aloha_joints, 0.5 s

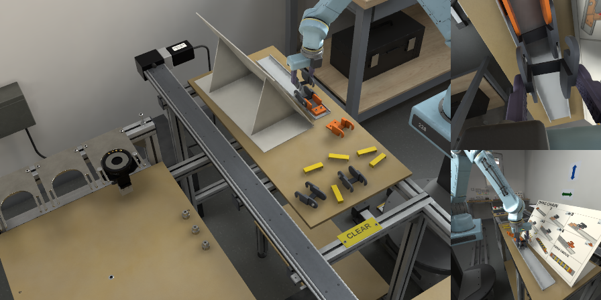R joints 61 38 13 110 -19 35 -134, 372 -379 76, 7 0 -100, 99 -15 7, 50. Torso joints 521. Base. Camera 1260 767 1272, -30 -62 -73, -86 50 -7
[1.070, 0.661, 0.227, 1.924, -0.327, 0.615, -2.331, 0.70, 0.521, 0.000, 0.000, 0.000]

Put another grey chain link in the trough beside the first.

[1.129, 0.720, 0.258, 1.857, -0.379, 0.629, -2.464, 0.57, 0.521, 0.000, 0.000, 0.000]
